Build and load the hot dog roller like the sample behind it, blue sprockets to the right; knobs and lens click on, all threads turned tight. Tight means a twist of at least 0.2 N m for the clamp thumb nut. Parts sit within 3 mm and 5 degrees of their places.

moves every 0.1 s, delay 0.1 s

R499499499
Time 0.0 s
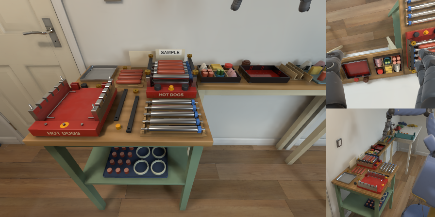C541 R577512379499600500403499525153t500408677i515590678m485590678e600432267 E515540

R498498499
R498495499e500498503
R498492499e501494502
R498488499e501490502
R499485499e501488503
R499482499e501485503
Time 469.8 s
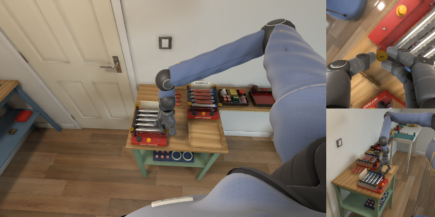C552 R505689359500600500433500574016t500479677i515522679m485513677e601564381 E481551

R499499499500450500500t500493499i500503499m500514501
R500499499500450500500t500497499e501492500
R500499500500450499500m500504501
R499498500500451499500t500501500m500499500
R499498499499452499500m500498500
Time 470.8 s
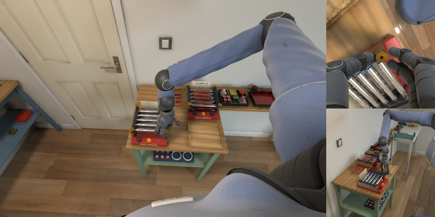C552 R504689359500600500442500418030t500473676i515525678m485525678e598558382 E481551

R499498499500451499500
R499499499500451499500
R498499498500452500500e500495500
R499499498500452500500
R499498498500452500500
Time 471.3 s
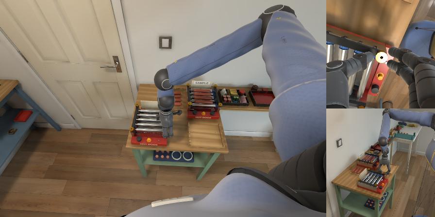C552 R504688359500600500528500404030t500473676i515525678m485525678e596554383 E481551

R500499497500452500500
R499498498500452500500e497491502
R499499498500452499500
R499498497500451499500
R500498497500451500500e500493500
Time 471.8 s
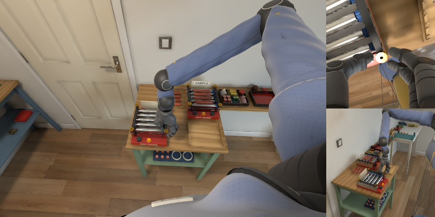C552 R503688359500600500588500452030t500473676i515525678m485525678e593551384 E481551

R500499498500452500500
R500499498500451500500
R500498498500451500500e499493500
R501498498500451499500
R500499498500452499500
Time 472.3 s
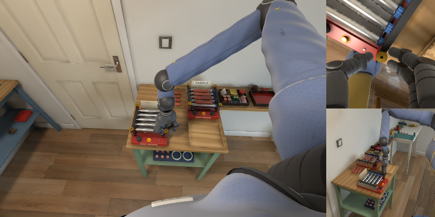C552 R504688358500600501588500547030t500473676i515525678m485525678e592546385 E481551

R500499498499456500500e501495499
R500499499499474500500
R500498499500491500500
hold
R499499498500500500500
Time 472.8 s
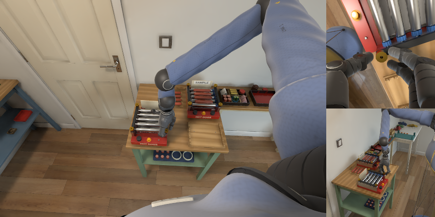C552 R504687358500600500547500588030t500473676i515525678m485525678e590543385 E481551

hold
Rt500504500i500496500m500496500
hold
R500499499t500504500i500496500m500496500
Rt500504500i500496500m500496500
Rt500504500i500496500m500496500
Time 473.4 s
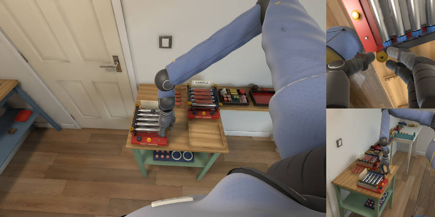C552 R504687358500600500547500589023t500477676i515522678m485522678e590543385 E481551

Rt500504500i500496500m500496500
Rt500499500i500501500m500496500
Rm500496500
Rm500496500
Rt500501500i500499500m500499500
Rt500509497i500493498m500494498
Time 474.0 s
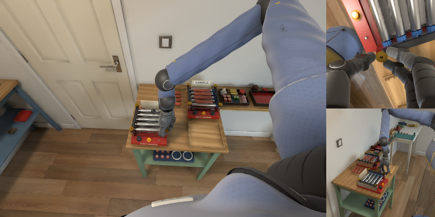C552 R504687358500600500547500588017t500479676i515520678m485516678e591543385 E481551

Rt500513495i500490496m500492496
R499498499500501500500i500491497
R499498499500507500500t500513495i500489496m500490496
R499498499500514500500t500516494i500488496m500489496
R498498499500521500500t500517493i500487495m500488495
R498498499500526500500i500486495
R498498499501529500500t500519491i500484494m500487494e504505499
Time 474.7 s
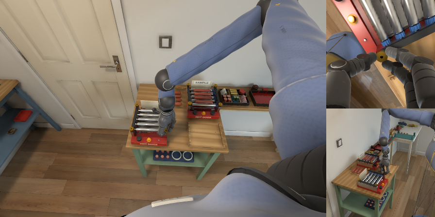C552 R504687358500600500562500578013t500481676i515519677m485514677e591544385 E481551

R498498499501529500500t500522490i500482493m500485493
R498498499500528500500t500524489i500480493m500483493
R499498500500528500500i500480492e503503499
R499498500500528500500
R499498500501528500500i500479492m500485494
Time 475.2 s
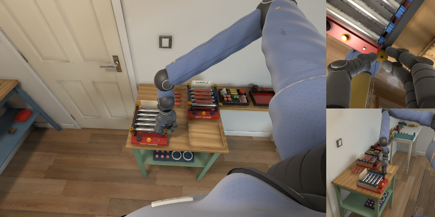C552 R504687358500600500593500537011t500482675i515519677m485512676e592546385 E481551

R499498500501528500500
R499498501500529500500
R499498501500529500500e505504499
R500498500501529500500
R500498500501528500500
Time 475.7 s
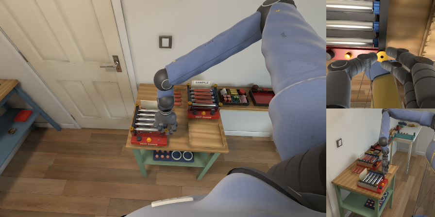C552 R503688358500600500599500486011t500482675i515519678m485511676e593549385 E481551

R500498501500528500500
R500498501500528500500e506503499
R500498500501529500500
R500498500501528500500i500479491m500487494
R501498500500528500500
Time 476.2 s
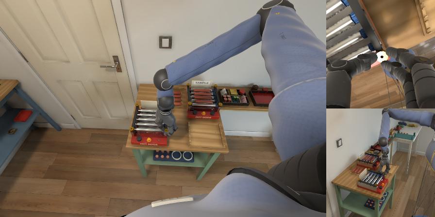C552 R503688359500600500579500438011t500482676i515519678m485511676e594551384 E481551

R501498500500528500500e506502498
R501498500501528500500
R501498500501528500500
R501498500501529500500
R501498500500529500500
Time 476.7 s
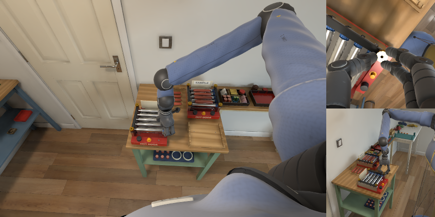C552 R503688359500600500538500408011t500482676i515519678m485511676e596553384 E481551

R501498500500528500500e504501498
R501498499501528500500
R501498499501528500500
R501498499500529500500
R501498499500528500500
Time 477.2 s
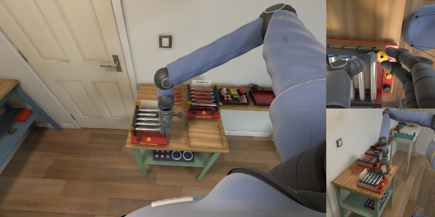C552 R504687359500600500487500401011t500482676i515519678m485511676e597554383 E481551

R501498499500528500500
R501498498501528499500e504503499
R501498498501528499500
R501498498500528500500
R501498498500528500500i500478491m500488495e508504498
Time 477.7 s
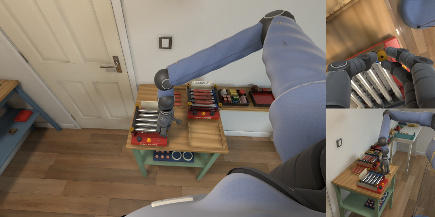C552 R504689359500600500443500418011t500482676i515519678m485511676e598558382 E481551

R501498498501528500500
R501498498501528500500
R500498497500528500500e504503498
R500498497500528500500
R500498497500528500500
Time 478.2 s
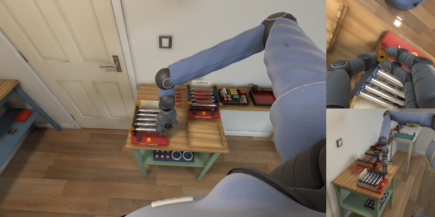C552 R504688359500600500408500462011t500482676i515519678m485511677e600559382 E481551

R500498497500528500500e503503498
R500498497500528500500
R500498497500528500500
R499498497500528499500
R499498497500528499500e501501500
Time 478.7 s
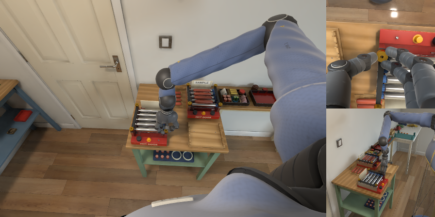C552 R505688359499600500401500513011t500482676i515519678m485511677e601561381 E481551

R499498497500526500500
R499498498501516500500
hold
hold
R498498498500500500500
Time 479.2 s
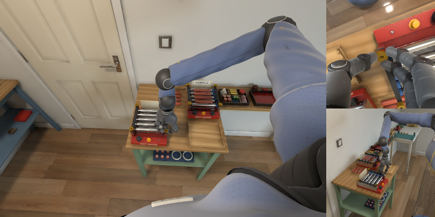C552 R505688359500600500411500546011t500482676i515519678m485511677e601562381 E481551

R498498498500505500500t500524488i500478490m500489495
R499498498500511500500
R498498498500514500500
R498498498500515500500
R498498498500515500500
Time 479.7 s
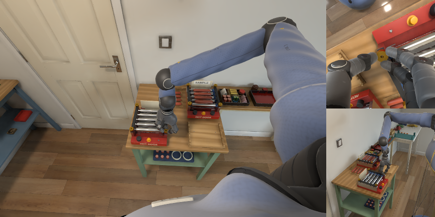C552 R505688359500600500416500555010t500482675i515519677m485511676e602563381 E481551

R498497498500514500500
R498497498500509500500i500477490m500490496
hold
hold
R499499499
